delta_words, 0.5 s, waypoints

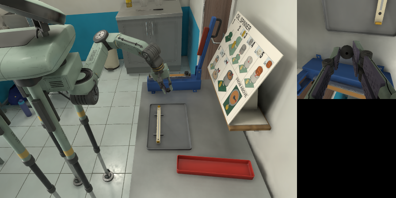R 53 660 887, 30 95 9, -95 30 7, 24. Base. Camera 778, -5 63 77, 100 8 0

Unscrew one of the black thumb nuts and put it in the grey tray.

R right 39 down 39 near 92 cw 21 tipleft 13 close 3 B500500500
